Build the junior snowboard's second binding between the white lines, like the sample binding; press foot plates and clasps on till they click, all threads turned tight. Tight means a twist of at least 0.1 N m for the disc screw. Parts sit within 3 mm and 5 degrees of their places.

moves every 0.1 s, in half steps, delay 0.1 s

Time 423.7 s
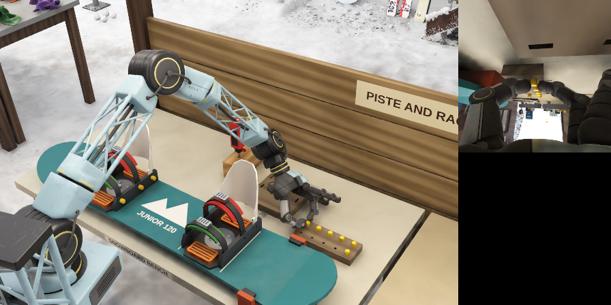C536 R544804569542577452574501567011t500482658i530625657m500515660r470625657e442667570

Rt500499500m500499500
Rt500501498i500498502m500497497r500498502
Ri500495504m500497497r500495504
Rt500503498i500493506m500496498r500493506
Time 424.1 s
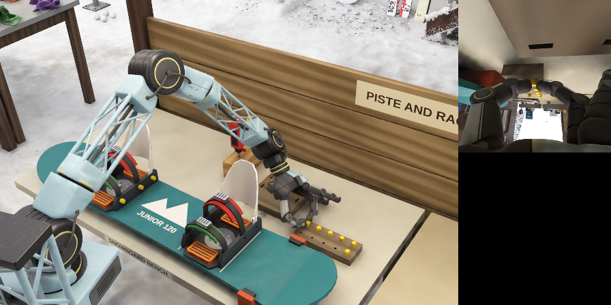C536 R543804570542577452574501567007t500482658i530625657m500513660r470625657e442667570

Rt500503499i500494505r500494505
Ri500493506r500493506
R500496500
R500494500
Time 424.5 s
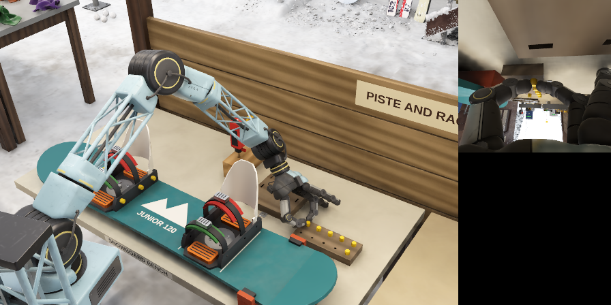C536 R543804570542577452574501567007t500482658i530618663m500513660r470618663e442667570

R500490500i500500499r500500499
R500488500
R500488500
hold
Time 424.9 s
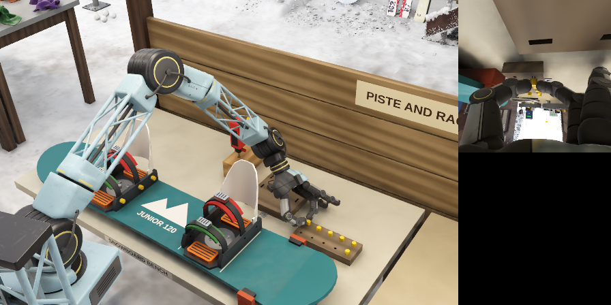C536 R544803570542577452574501567007t500483658i530613667m500513660r470613667e442666569

hold
hold
R498494499
R498488499e501488488
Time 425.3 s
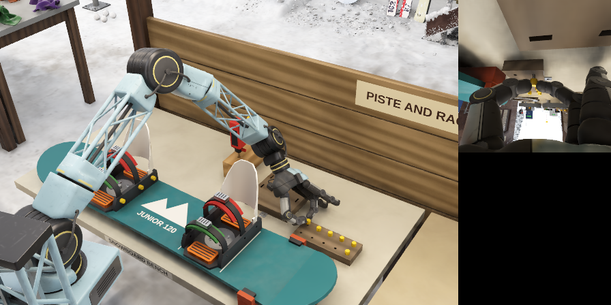C536 R544802570542577452574501567007t500483658i530610669m500513660r470610669e442666569

R500472497503498500500e498474480
R499454494504498501500
R495426486506496502500
R493404482508494503500
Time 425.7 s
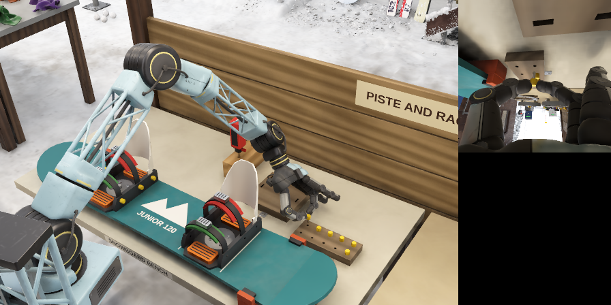C536 R543795569542578454573500568007t500483658i530610669m500513660r470610669e441661566

R493382477512492504500e453408446
R489374471515490507500e433408453
R483378467518488509500e428408442
R480392457521486509500e442412422
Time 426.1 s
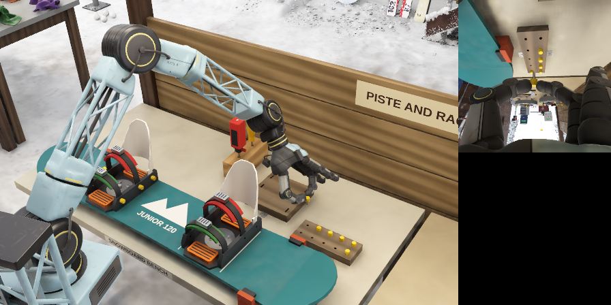C536 R542775565543582463569497572007t500483658i530610669m500513660r470610669e432643556

R479424448527484511500e462420405
R475456448530482513500e481430394
R472478448530480513500e495444390
R474490455527482514500e503458401
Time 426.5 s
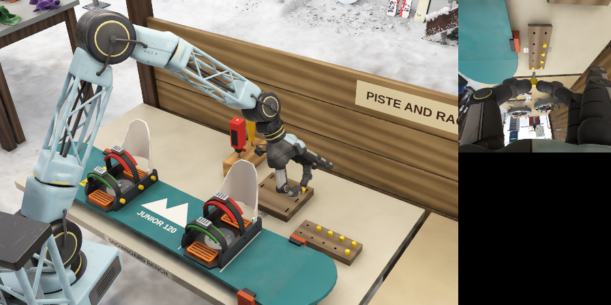C536 R536758555539591486560487579007t500483658i530610669m500513660r470610669e423627538

R477502462523486513500e511472417
R479512468521488512500e515482428
R479516468521490512500e517486429
R479514466521490512500e518490431
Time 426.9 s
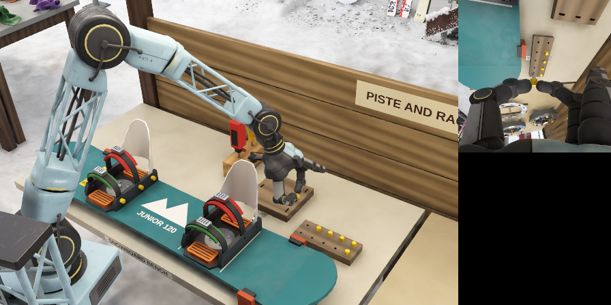C536 R532758547533594504552478582007t500483658i530610669m500513660r470610669e423620520

R479512468521490512500e519492433
R476516469523488513500e522496436
R473518469525488514500e522498439
R473520466523490516500e524502443
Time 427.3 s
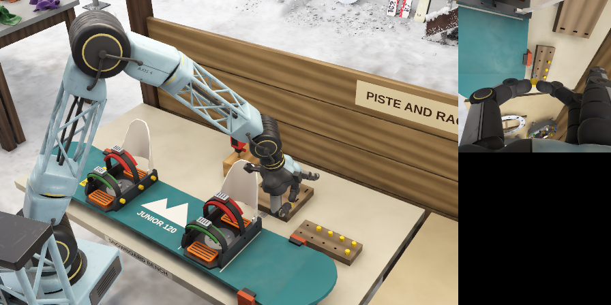C536 R527761541525595520548470582007t500483658i530610669m500513660r470610669e427618507

R472520468523490516500e526506450
R469522468523490516500e529508456
R458528463530488520500e539514457
R442538450539484528500e557526458
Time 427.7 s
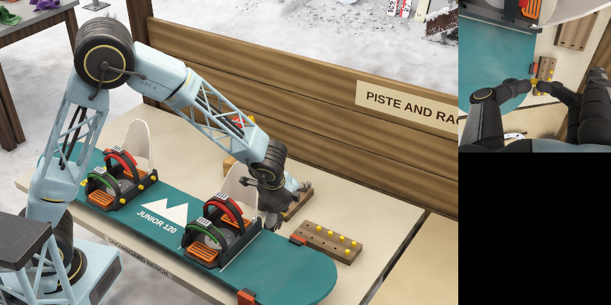C536 R522764536515593534546463581007t500483658i530610669m500513660r470610669e431618497

R428548442546484536500e579542457
R417552443551484542500e596558445
R410556450548486545500
R412562457543490543500
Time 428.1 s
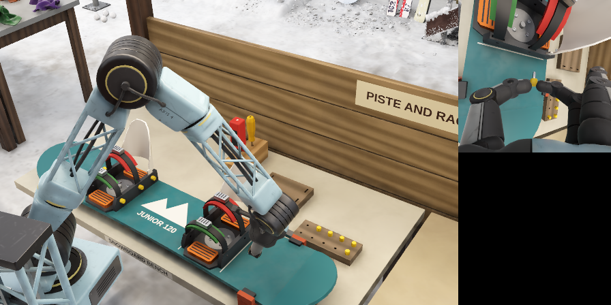C536 R505774525488577563548449572007t500483658i530610669m500513660r470610669e444625488

R422564470532492537500
R438560482522494530500e576572448
R455552493514496521500
R474538498
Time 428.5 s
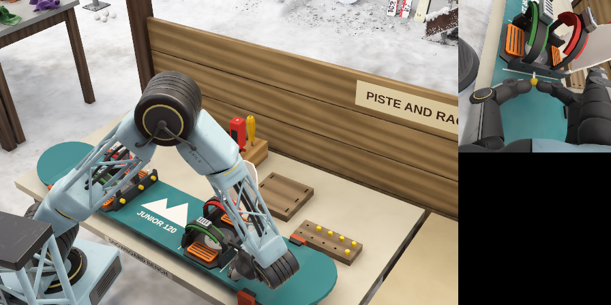C536 R491786520469557576557447563007t500483658i530610669m500513660r470610669e462640476

R488526503
R495514504
hold
hold
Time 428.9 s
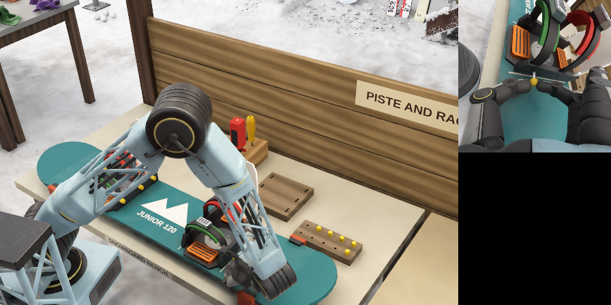C536 R488790520467555576558448563007t500483658i530610669m500513660r470610669e467645474

R499500502
hold
hold
R497498498500498500500
R495498496498498499500
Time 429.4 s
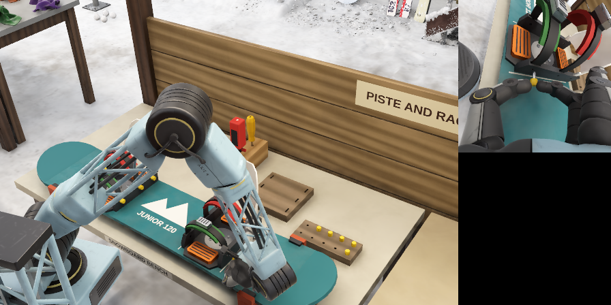C536 R488791520467556576558448563007t500483658i530610669m500513660r470610669e467645474

R494500498498498499500
R493502502
R494504505
R494504505
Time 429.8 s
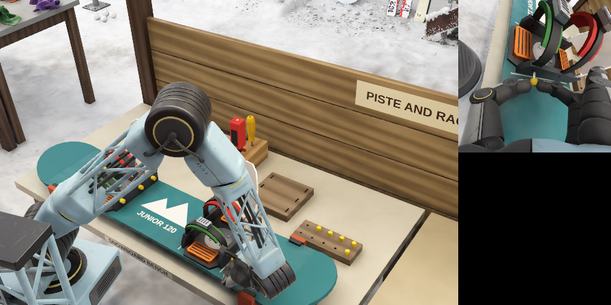C536 R487791519466556576557448564007t500483658i530610669m500513660r470610669e467645474

R495504504
R495502504
hold
R496500505
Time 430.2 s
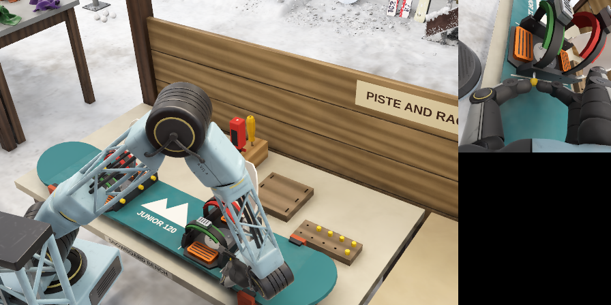C536 R486791520466556576557448564007t500483658i530610669m500513660r470610669e467645474

R498500503
hold
hold
R501500498
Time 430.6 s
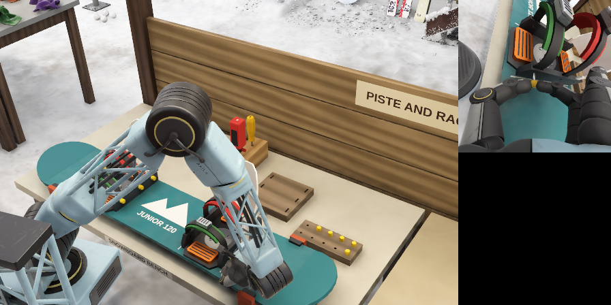C536 R486791521466556575557448564007t500483658i530610669m500513660r470610669e467645474

R505500496
R508498493
R509496495
R508494496
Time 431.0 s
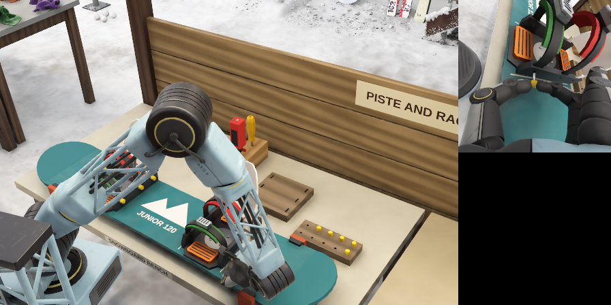C536 R487791520466556575557448564007t500483658i530610669m500513660r470610669e467645474

Rt500503498m500497499
R503498500
hold
hold
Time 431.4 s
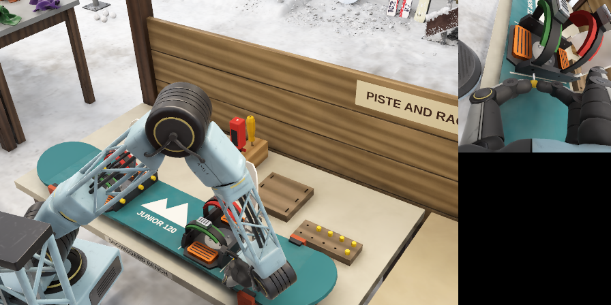C536 R488791520466556575557448564007t500483658i530610669m500513661r470610669e467645474

hold
R497500500502502501500
R496500502
R493502502
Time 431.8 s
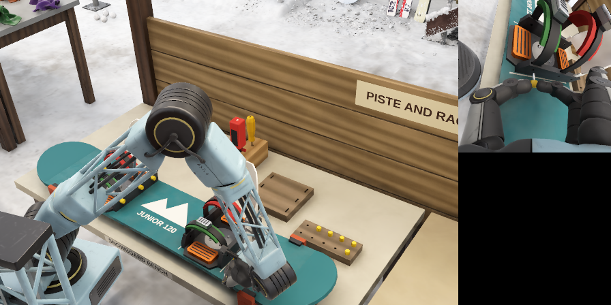C536 R487791520467556576558448563007t500483658i530610669m500513661r470610669e467645474

R494504505
R492504507
R494504505
R495502504
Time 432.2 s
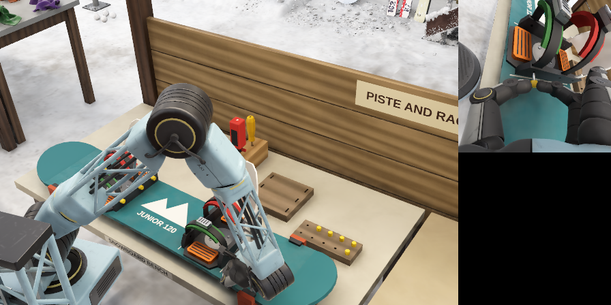C536 R486791521467555576558448563007t500483658i530610669m500513661r470610669e468646474

R496502502
R498502503
R498500503
hold
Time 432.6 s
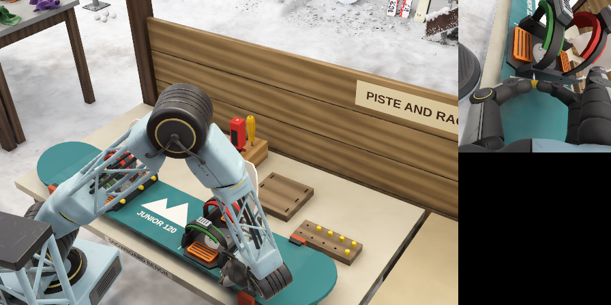C536 R485792521467555576558448563007t500483658i530610669m500513661r470610669e468646474

hold
R498500499
hold
R499500502
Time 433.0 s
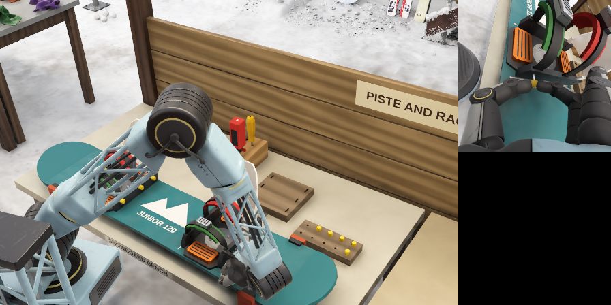C536 R485792521467556576558448563007t500483658i530610669m500513661r470610669e468646474

R498500503
R492500507
R488500509
R487498510
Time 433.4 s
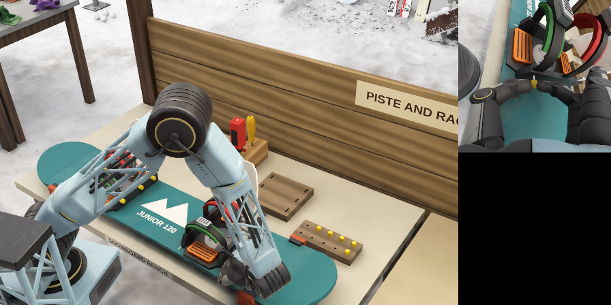C536 R485792522467556576558448563007t500483658i530610669m500513661r470610669e467645474

R489498507
R492500504
R496500502
hold
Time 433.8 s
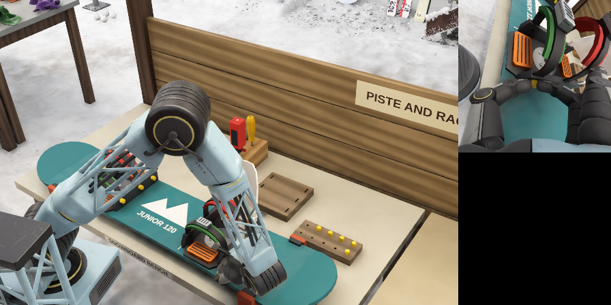C536 R482792523467556576558448563007t500483658i530610669m500513661r470610669e467645475

hold
R499500502
R498500503
hold
hold
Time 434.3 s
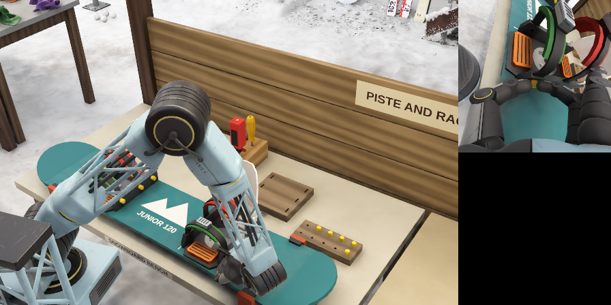C536 R482792523467556576558448563007t500483657i530610669m500513661r470610669e467645475

Rt500501500i500503498m500498499r500503498
Rt500500501i500501500m500499500r500501500
Rt500499500m500501500
hold
Rt500498500i500499501m500502500r500499501
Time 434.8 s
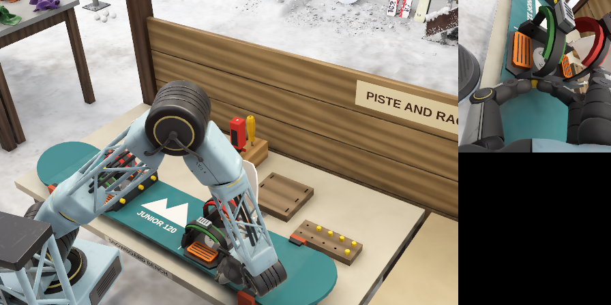C536 R482792523467556576558448563007t500483657i530611668m500514661r470611668e467645475

Rt500497500i500500501m500502500r500500501
Rt500494501m500505500
Rt500493501m500504500
Rt500493501i500501499r500501499
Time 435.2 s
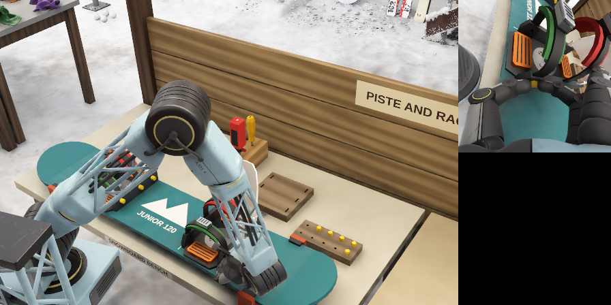C536 R482792524467556576558448563011t500482656i530610669m500516661r470609669e467645475

hold
R497498500t500496501
R498496499i500503498
R508488499498500499500i500504497
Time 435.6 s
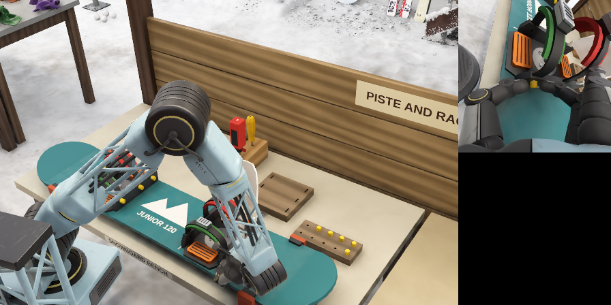C536 R483791524467555576558448563019t500477656i530608670m500519661r470606672e467645475

R520476500496498495500t500498502
R541464506490494487500t500501501i500507495m500501500r500509494
R563458513483490477500t500504500i500511492m500501499r500507495
R586462526475488468500i500509494m500500499r500512491
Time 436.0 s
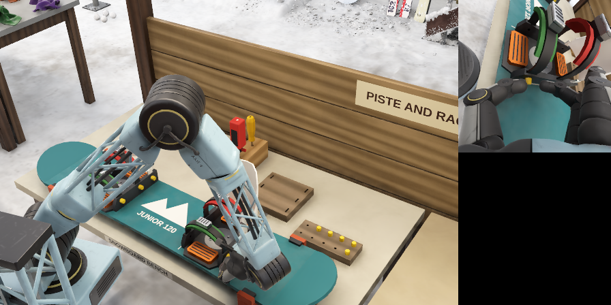C536 R487787524468559574554448566021t500474658i530608670m500519661r470607671e463641477

R604472535466486459500i500506495r500508494
R617488542461484452500i500507494
R621502546459486448500i500508493r500511490
R618514546459490448500r500509492
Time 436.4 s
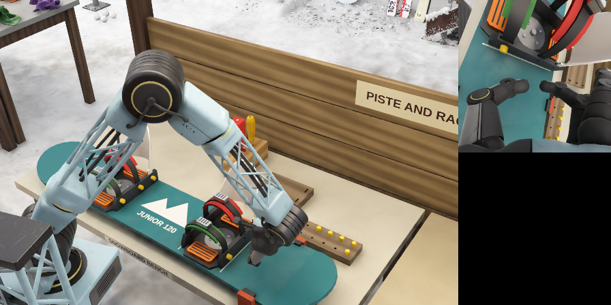C536 R507782530479580556534452581018t500478658i530618663m500519660r470615665e454633489

R609522542460494451500r500508493
R601526540461498455500r500508493
R591526535466500459500r500505496
R584524532469502461500r500503497
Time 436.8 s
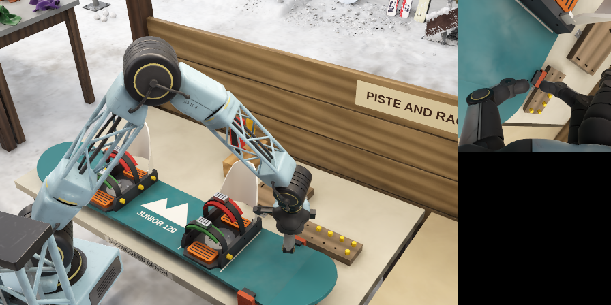C536 R527785537502594535516465592017t500479658i530624657m500519660r470621661e452633505

R576524529471502462500e498524587
R572522528471504465500e499530586
R569522525475504468500e497536589
R566522523476504469500e493544604
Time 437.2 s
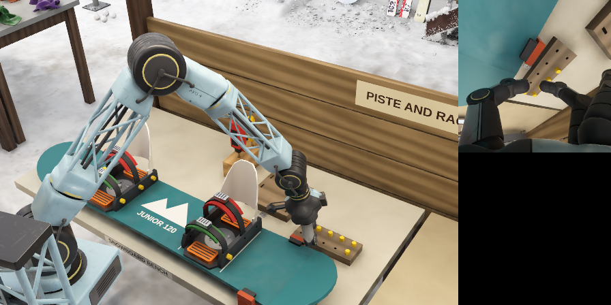C536 R546790544529595513510483598017t500479658i530624657m500519660r470625657e452638522

R564524525478506470500e488556617
R563526526478508470500e484568629
R557528521479506471500
R543524516484504478500
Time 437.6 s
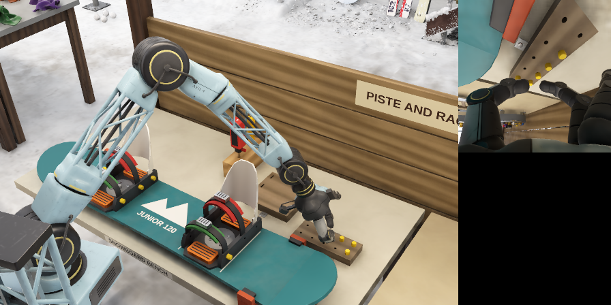C536 R560794548547588498512496599017t500479658i530624657m500519660r470625657e450648542

R525518507489504484500
R512510501
R502508501
hold
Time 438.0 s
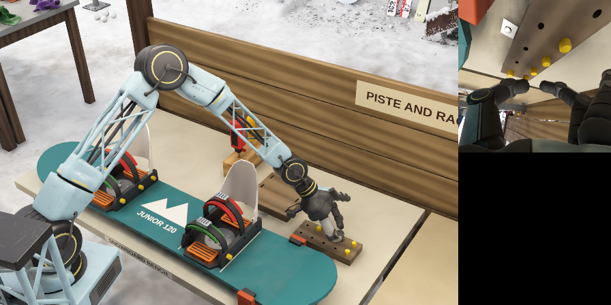C536 R567798551556583491514501599017t500479658i530624657m500519660r470625657e448658557

hold
R498502499
hold
hold
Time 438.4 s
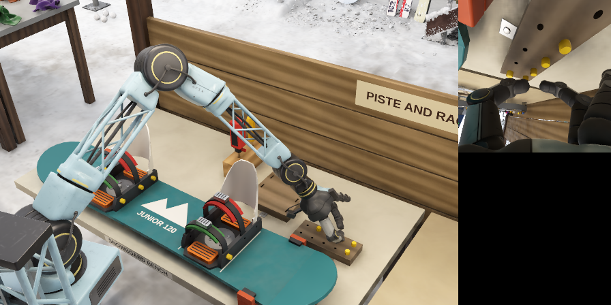C536 R567798551556582490515502599017t500479658i530624657m500519660r470625657e447659558

hold
R500508500
R500516500
R500524500
